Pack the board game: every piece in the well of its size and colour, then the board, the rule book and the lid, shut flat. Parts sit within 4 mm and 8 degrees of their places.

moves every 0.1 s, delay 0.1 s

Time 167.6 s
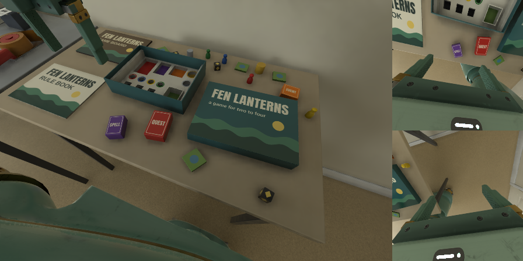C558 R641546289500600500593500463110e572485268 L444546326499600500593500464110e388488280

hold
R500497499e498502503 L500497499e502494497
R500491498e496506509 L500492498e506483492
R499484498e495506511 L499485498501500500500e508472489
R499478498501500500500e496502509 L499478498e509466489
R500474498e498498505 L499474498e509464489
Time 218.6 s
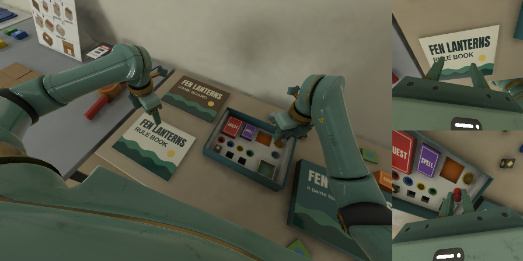C558 R572619320501600500597499523019e592593256 L464611337500600500562500422060e398568310

R436497510500487501500
R436496511500487500500e465495523
R438498510500487500500e462495520
R444506509501489500500e457500512
R452515508501490501500
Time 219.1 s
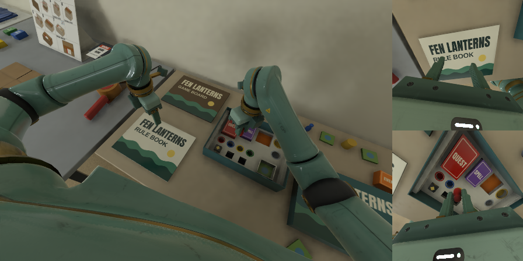C558 R539618326501600499590500544019e575590267 L464611337500600500562500422060e398568310

R470522504501494501500
R486524502
R496517500500499500500
hold
hold
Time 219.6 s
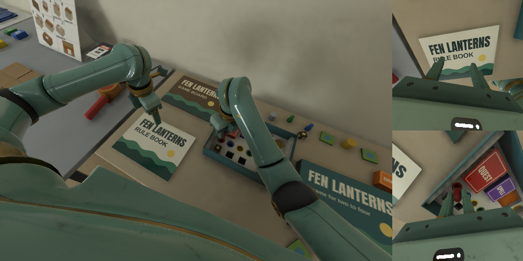C558 R528628327500600500586500551019e558594266 L464611337500600500562500422060e398568310

hold
R500504499501501500500
R500509499
R500512499501500501500
R500511499
R499511499
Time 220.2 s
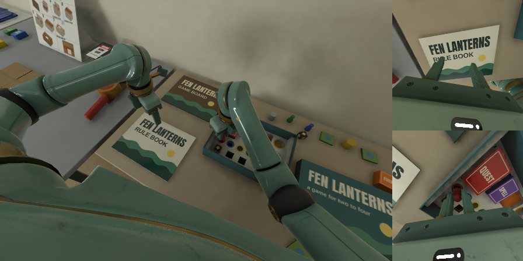C558 R528631327499600501586500551019e556596263 L464611337500600500562500422060e398568310

R499510500
R500510500
R501509500e499502497
R500506499
hold
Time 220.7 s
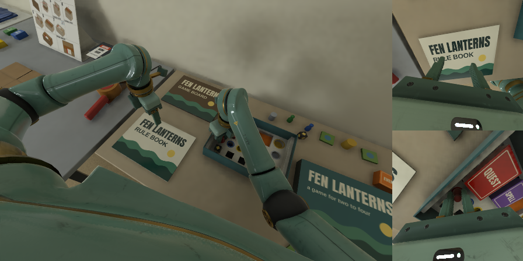C558 R528636327499600501586500551019e553598261 L464611337500600500562500422060e398568310

hold
hold
R500499500500500500510
R500499500500500500508
hold
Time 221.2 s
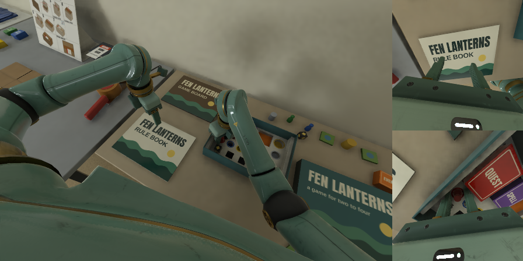C558 R528637327499600501586500551029e553598261 L464611337500600500562500422060e398568310

hold
R500498499
R500488499
R501475499
R504457499500499500500
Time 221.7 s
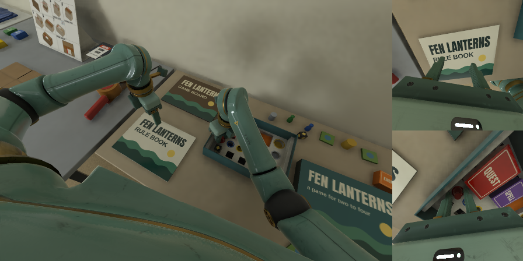C558 R528634327499600501586500551027e554598261 L464611337500600500562500422060e398568310

R511448497500496500540e541477524
R531463490499488500540e555482513
R551486484499479500539e560493495
R562501481499475500500
R564505480499474500500
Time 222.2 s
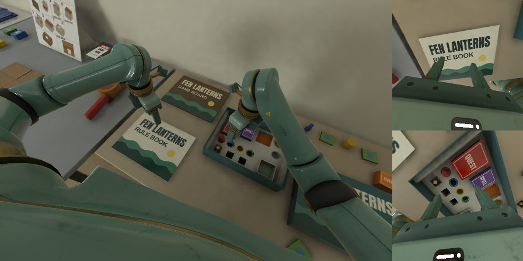C558 R543618323499600502574500568078e576591266 L464611337500600500562500422060e398568310

R564507480499474500500
R564507480499474499500
R564507480499474499500
R564507480499474499500e529500467
R564507481499474499500e519504468
